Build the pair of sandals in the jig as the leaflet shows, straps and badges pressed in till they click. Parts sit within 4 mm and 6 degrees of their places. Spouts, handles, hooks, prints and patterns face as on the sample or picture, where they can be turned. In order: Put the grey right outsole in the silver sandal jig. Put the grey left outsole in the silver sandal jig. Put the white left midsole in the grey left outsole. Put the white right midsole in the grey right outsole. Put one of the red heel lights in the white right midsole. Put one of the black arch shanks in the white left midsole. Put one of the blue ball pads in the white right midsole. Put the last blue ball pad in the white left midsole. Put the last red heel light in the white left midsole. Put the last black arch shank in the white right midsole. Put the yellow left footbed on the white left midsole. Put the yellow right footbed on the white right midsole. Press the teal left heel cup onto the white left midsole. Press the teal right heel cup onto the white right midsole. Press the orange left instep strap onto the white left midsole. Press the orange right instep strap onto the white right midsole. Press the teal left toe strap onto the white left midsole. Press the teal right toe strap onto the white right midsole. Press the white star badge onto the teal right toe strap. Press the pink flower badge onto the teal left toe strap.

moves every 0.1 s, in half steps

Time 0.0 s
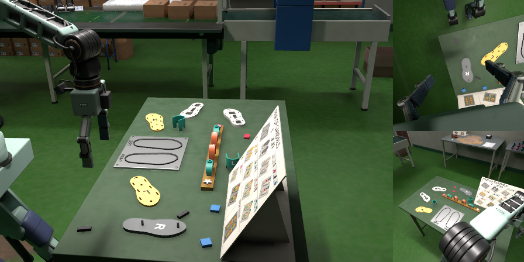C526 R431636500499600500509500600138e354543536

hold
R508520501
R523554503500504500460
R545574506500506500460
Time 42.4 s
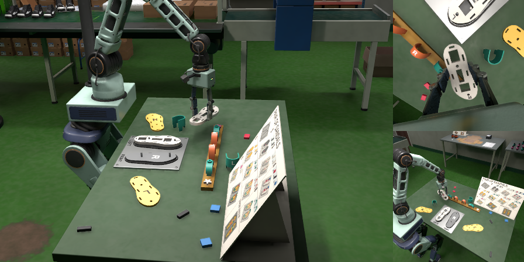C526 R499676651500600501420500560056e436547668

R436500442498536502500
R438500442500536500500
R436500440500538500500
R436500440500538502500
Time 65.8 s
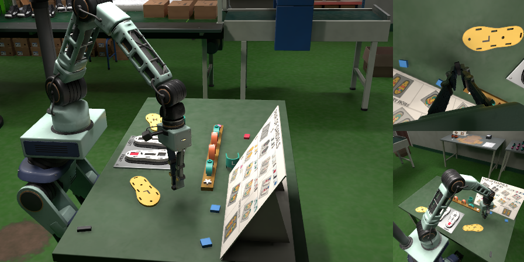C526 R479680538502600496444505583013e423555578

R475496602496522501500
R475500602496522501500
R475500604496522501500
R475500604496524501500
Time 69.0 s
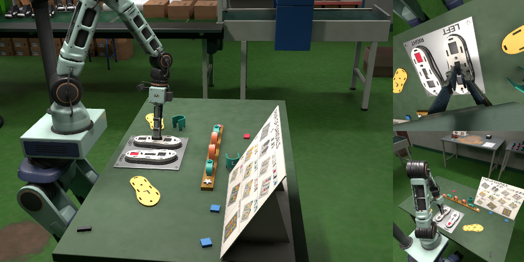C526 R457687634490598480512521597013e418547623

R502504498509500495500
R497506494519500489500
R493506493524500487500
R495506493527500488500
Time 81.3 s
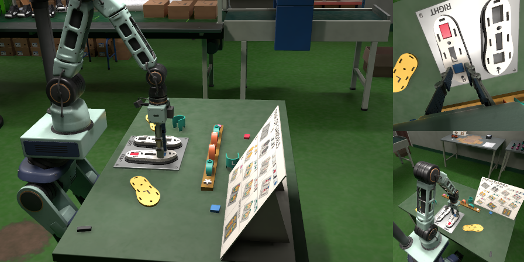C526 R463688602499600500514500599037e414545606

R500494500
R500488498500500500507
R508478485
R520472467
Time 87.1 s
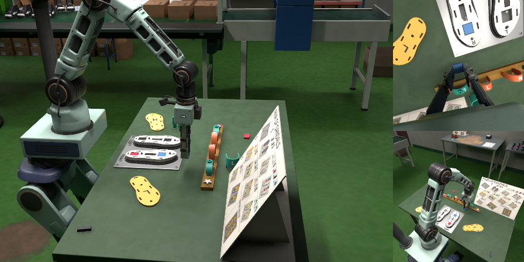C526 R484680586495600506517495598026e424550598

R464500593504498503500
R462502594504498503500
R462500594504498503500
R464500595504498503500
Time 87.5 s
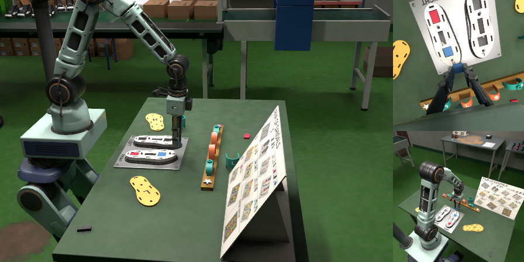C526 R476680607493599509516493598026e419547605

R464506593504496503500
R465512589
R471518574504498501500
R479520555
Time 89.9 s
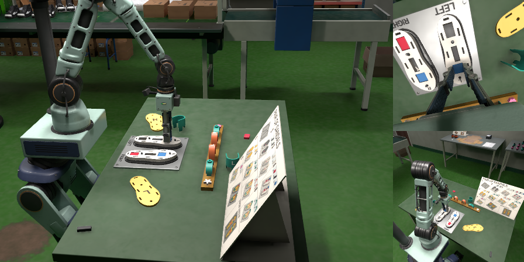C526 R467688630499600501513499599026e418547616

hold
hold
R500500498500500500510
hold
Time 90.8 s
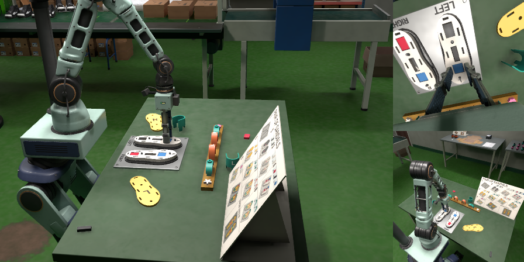C526 R467688630499600500513500599037e418546616

R500480500
R500466500
R500456500
R498462500
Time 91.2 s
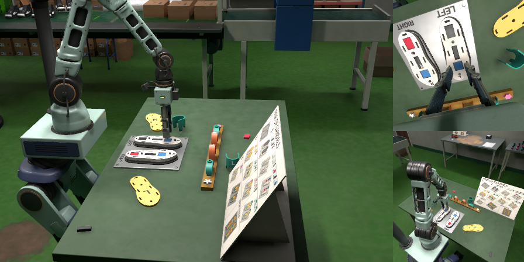C526 R467681630500600500513500599037e412544615

R500476500
R500490500
R500498500
hold
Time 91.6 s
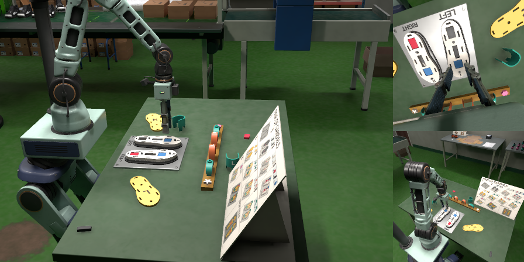C526 R467678630499600500513500599037e409543615

hold
B500501500
B499505500
B498509500
B497514500
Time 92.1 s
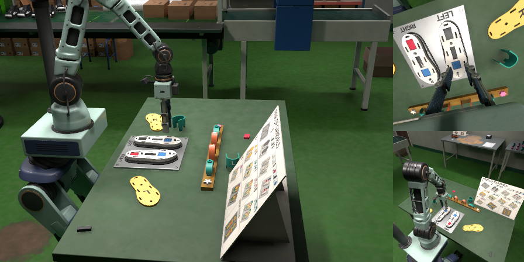C526 R466678633499600500513500599037e409543617

B497518500
B496523500
B495527500
B494529500
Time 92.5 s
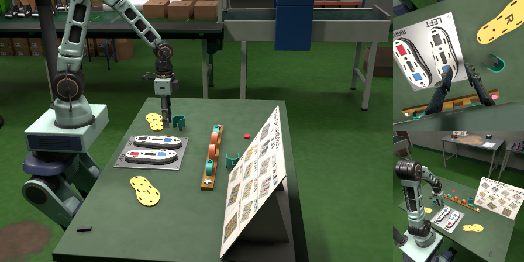C526 R466678644499600500513500599037e408543627

B494532501
B494534501
B493536500
B493536500
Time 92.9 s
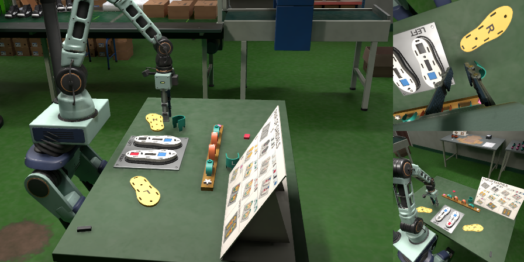C526 R465678659499600500513500599037e408543642

B493537500
B493536500
B493535500
B493533501
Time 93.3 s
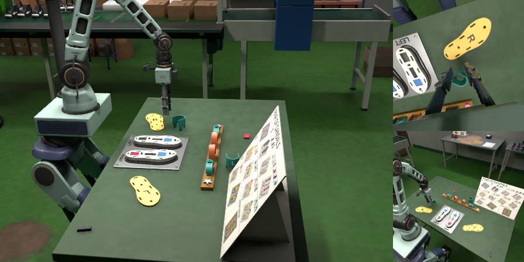C526 R464678676499600500513500599037e407543658

B494531501
B495528500
B495525500
B496522500
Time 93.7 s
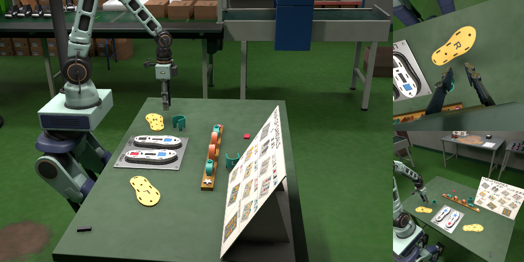C526 R463678688499600500513500599037e406543671

B497518500
B498513500
B498508500
hold
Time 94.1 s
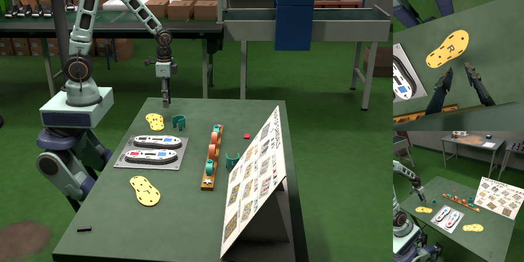C526 R463678693499600500513500599037e406543677

hold
hold
hold
hold
R509498495500496500500
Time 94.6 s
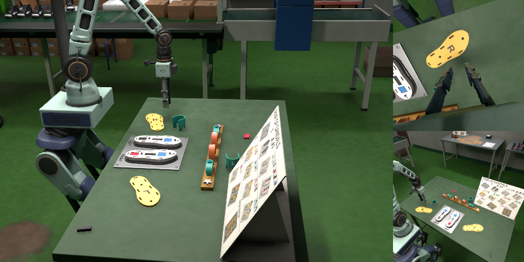C526 R463678693499600500513500599037e405543677

R522498487500488500500
R541496476500480500500
R556494466500472500500
R566494461500468500500
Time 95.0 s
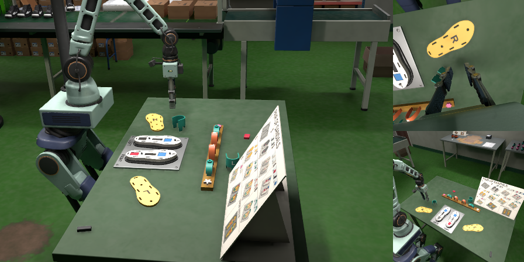C526 R471677688499600500499500600037e410545676

R571496458500464500500
R573498458500464498500
R571500460500464498500
R573500458498464498500
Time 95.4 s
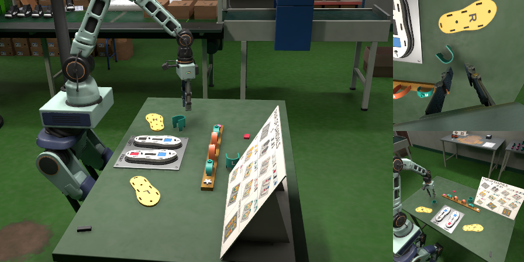C526 R487677679499600501471499596037e421549672

R571500458498464498500
R571500458500464498500
R573500458500464500500
R573500458500464500500
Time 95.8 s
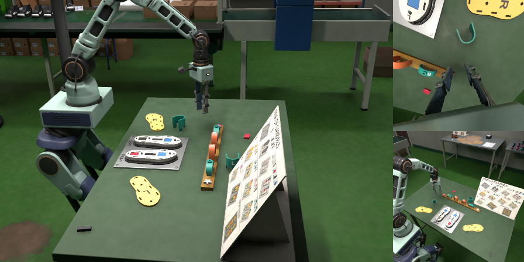C526 R503677670499600500446499584037e431556666

R571500460500466498500
R571500458500464498500
R571500458500464498500
R573500458500464498500
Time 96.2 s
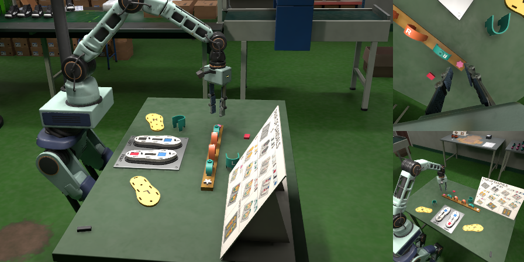C526 R519677660499600500426499567037e441565660

R571504460500464498500
R571516460500464498500
R571530458500466498500
R567546461500468498500
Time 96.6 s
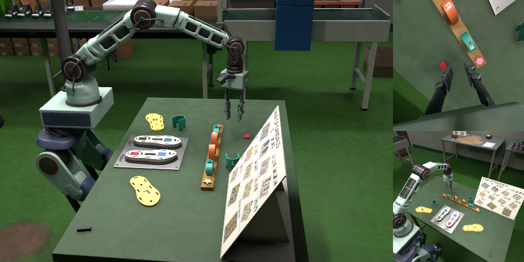C526 R534680651499600501410499544037e452579654

R562554466500470498500
R547546476498478498500
R530530484498486498500
R513512494500492498500
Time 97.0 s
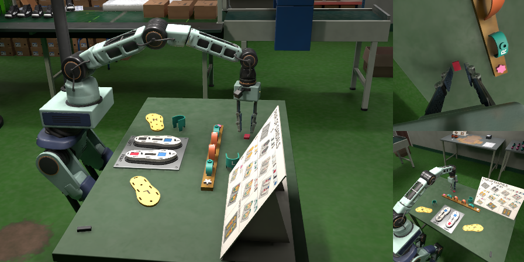C526 R545690645499600500404499528037e461595652

hold
hold
hold
hold
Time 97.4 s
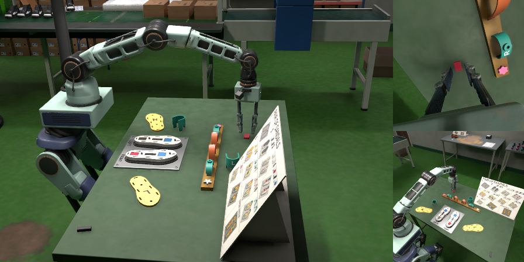C526 R545690645499600500404499526037e461596652

R502508498500502500500
R500514498500504500500
R500518500
R500516500
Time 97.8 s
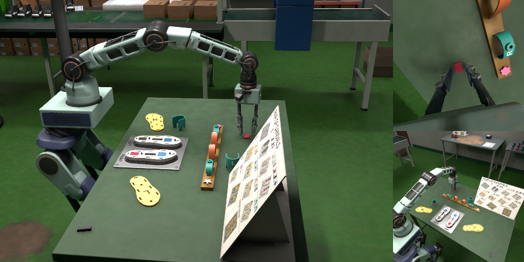C526 R545693645499600500404499528037e461597652

R500512500
R500508500
hold
hold
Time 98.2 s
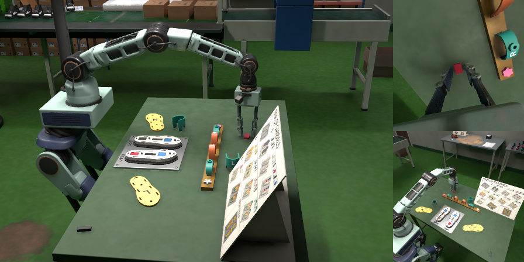C526 R545695645499600500404499528037e462598652

R500500500500500500473
hold
hold
hold
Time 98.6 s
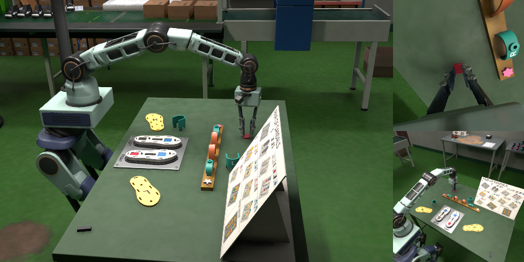C526 R545695645499600500404499528021e462598652

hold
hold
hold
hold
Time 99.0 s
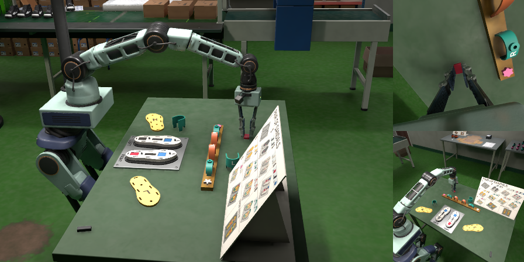C526 R545695645499600500404499528021e462598652

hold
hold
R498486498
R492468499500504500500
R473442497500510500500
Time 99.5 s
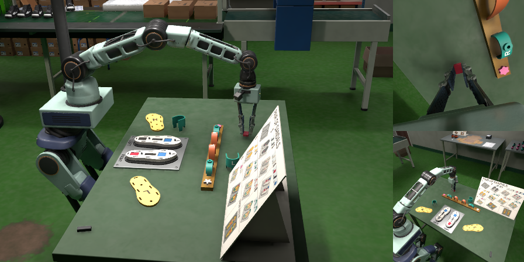C526 R544690645500600500405500530021e461595652

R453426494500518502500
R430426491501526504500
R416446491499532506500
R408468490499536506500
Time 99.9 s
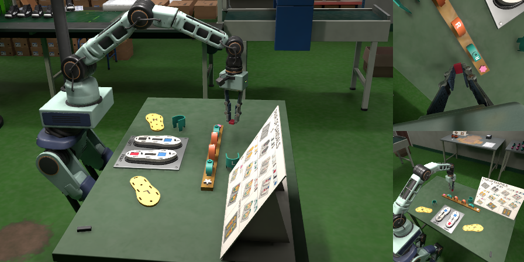C526 R528676643498600500413498549021e449576651

R404486490501538506500
R404498490501538506500
R406500490501538506500
R406500490501538506500
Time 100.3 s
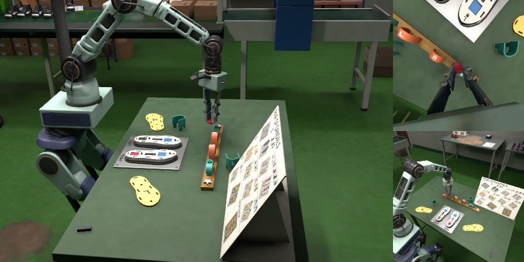C526 R507675641495600501431496572021e436562652

R406500488503538506500
R406500488503538508500
R406500490503536508500
R406500490501536506500
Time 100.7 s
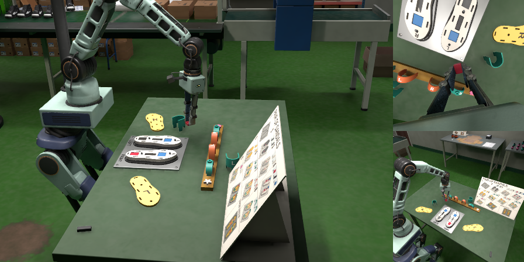C526 R486675639492600504454492589021e425554654

R406500490503538506500
R406500490503538506500
R406500488503536506500
R406500490503536504500
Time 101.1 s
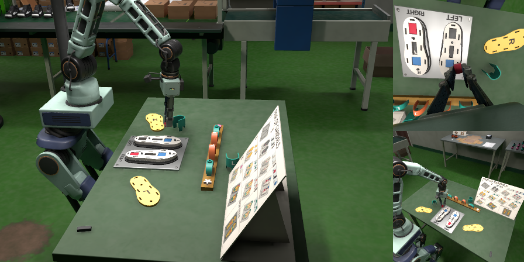C526 R465675637491599509482490598021e413547656

R406502488503538504500
R410510490504536503500
R416520491504532503500
R434534492503526504500
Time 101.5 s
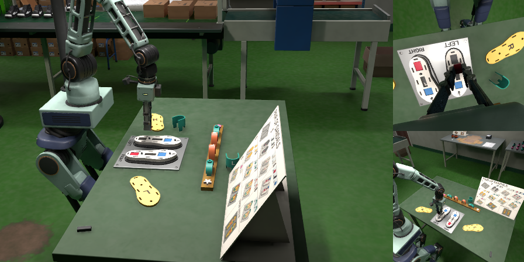C526 R446678635493599514508487599021e402543658

R457542496501518504500
R477538497
R494524499
R500512500500500500500
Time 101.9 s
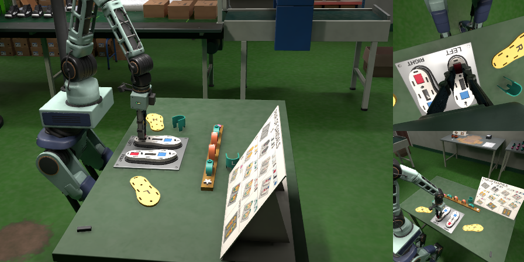C526 R442685634492599514514487598021e405545655

hold
hold
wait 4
R500504500
R502508500
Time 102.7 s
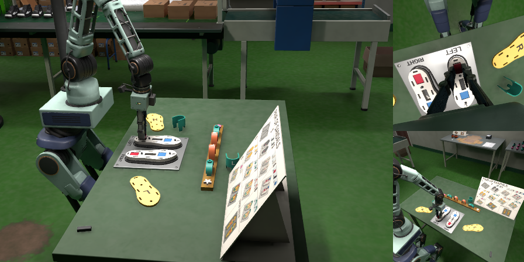C526 R442686634492599514514487598021e406545655

R502508498
R502504498
R502502498
R502502498
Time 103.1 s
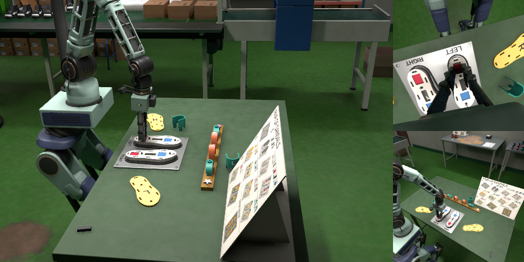C526 R442687634492599515514487598021e407546654

R502504500494500497500
R498506502485500492500
R497504506480500488500
R497504506483500490500
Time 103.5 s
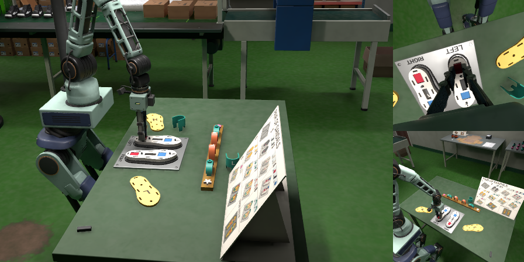C526 R442688634497600505513495599021e404544658

R498504502489500495500
R498502500496500499500
hold
hold
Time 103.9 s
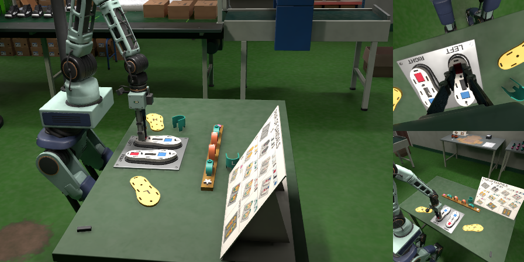C526 R442688635499600500513500599021e403543660

R500500500500500500510
hold
hold
hold
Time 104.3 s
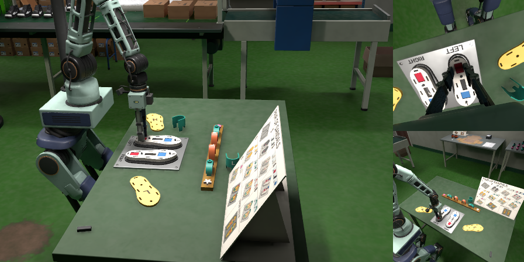C526 R442688635500600500513500599031e402543660

hold
hold
R500496500
R500492498
R496484488
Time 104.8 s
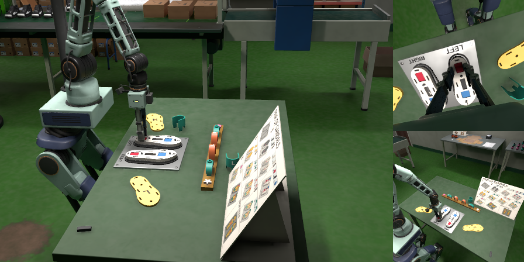C526 R441687634499600500513500599031e402543660

R494478472500498500500
R488482443500496500500
R483488417500496500500
R479494402500496500500
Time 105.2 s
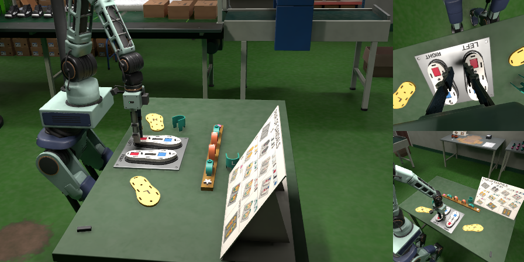C526 R439683620500600500511500599031e400543658

R477498398500494500500
R476500396500494500500
R478500394498494500500
R479500398
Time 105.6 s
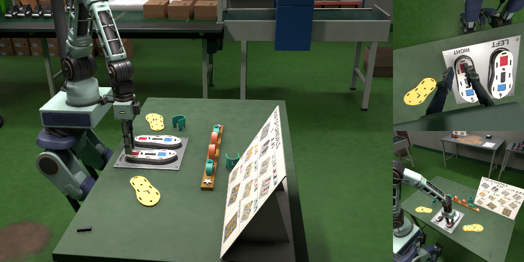C526 R434683598500600501506499600031e402546647

R476500396498494500500
R476500394498494500500
R478500394498494500500
R479500398498494500500
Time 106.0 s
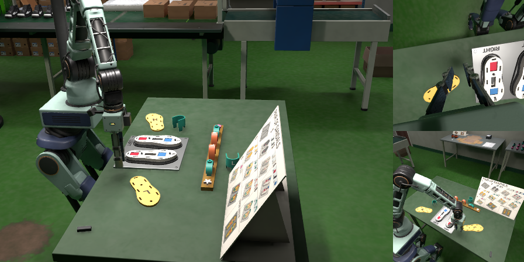C526 R428683574500600501502499600031e404551635

R478498396498496500500
R479500398498496500500
R479500398498494500500
R476500396498494500500
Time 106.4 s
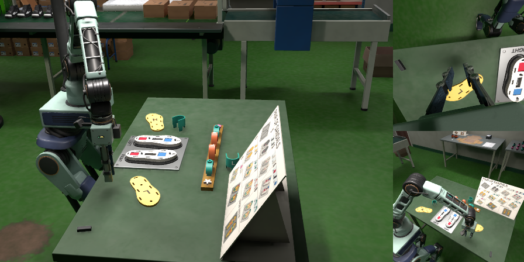C526 R423683552500600501498499600031e404560621

R476500396498494500500
R478500396498494500500
R479500398498496500500
R478506396498496500500
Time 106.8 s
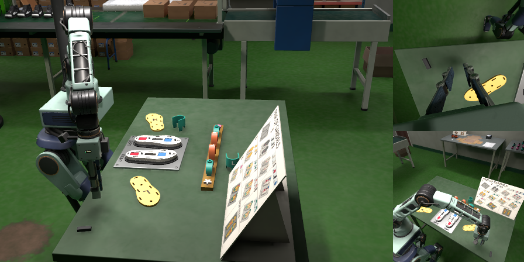C526 R418684529499600502494498600031e403572607

R479514398498494498500
R481522400498494498500
R482526408498496500500
R487524429496496501500
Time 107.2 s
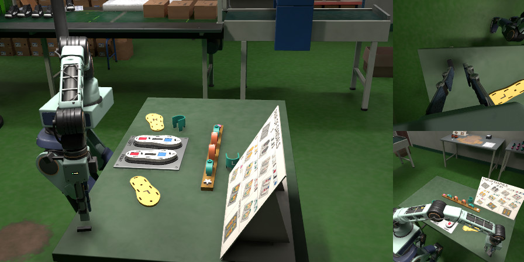C526 R413689508500600502490498599031e400593592

R492516455
R497504478
hold
hold
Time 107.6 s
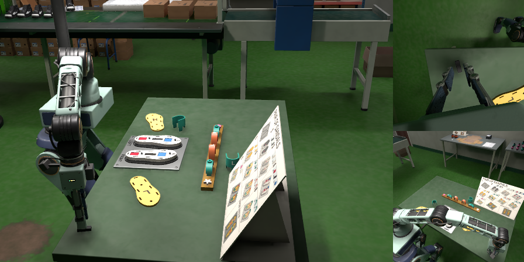C526 R412690504500600500489500599031e399601589

R500500500500500500500
hold
hold
hold
R502506500500502500500
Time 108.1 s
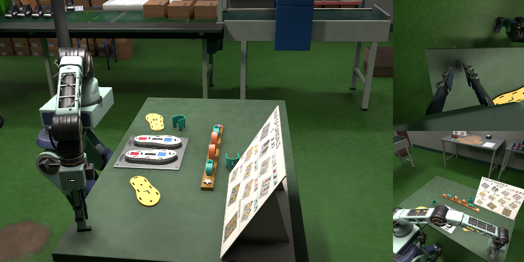C526 R412690504500600501489499599031e399601589

R500514500500506500500
R500520500
R500518500500502500500
R500512500
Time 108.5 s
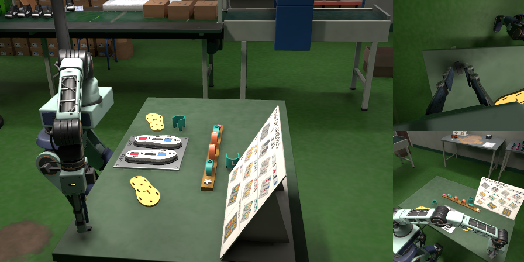C526 R412694504500600501492499600031e399602588

R500506500
R500504500
hold
R500500500500500500469
